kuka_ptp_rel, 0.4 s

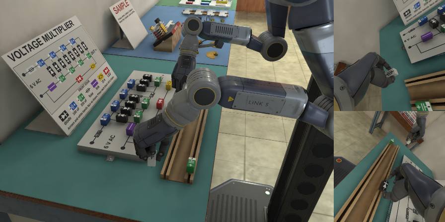R joints -32 -1 17 100 36 -88 -73, 324 -29 65, 0 0 -100, 0 100 0, 29, tips 15 17 124, 15 77 125, 6 44 74, -10 40 66, -21 39 59. L joints -27 -24 44 117 17 -62 0, 356 325 94, 0 0 -100, -98 -21 0, 7, tips 15 -30 124, 16 -59 125, 7 -44 67, -10 -40 59, -21 -40 53. Torso joints 667. Base. Camera 199 811 583, 19 -80 -57, -97 -23 0

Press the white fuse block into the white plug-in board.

R: PTP_REL {A1 -0.03, A2 -0.05, A3 -0.03, A4 0.06, A5 -0.01, A6 0.03, A7 0.04}
R: GRIP(28.9)
L: PTP_REL {A1 -5.70, A2 20.93, A3 1.41, A4 -10.46, A5 -11.08, A6 -5.41, A7 -5.36}
L: GRIP(0.0)
L: SET_middle({middle_x 0.1, middle_y -0.6, middle_z -2.5})
L: SET_ring({ring_x -0.4, ring_y -0.9, ring_z -1.1})
L: SET_little({little_x -0.4, little_y -1.0, little_z -1.1})
